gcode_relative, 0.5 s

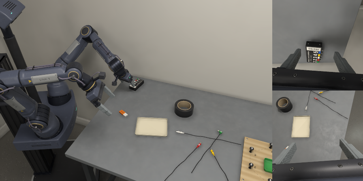R 464 -296 308, 57 -4 -82, -8 -100 0, 110. L 534 167 75, 27 37 -89, -80 60 1, 83. Base. Camera 588 -1107 1030, 0 78 -63, 100 -4 -5

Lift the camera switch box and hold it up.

T1 G91 G1 X-0.5 Y0.6 Z0.3
T2 G91 G1 X2.5 Y0.3 Z-3.2
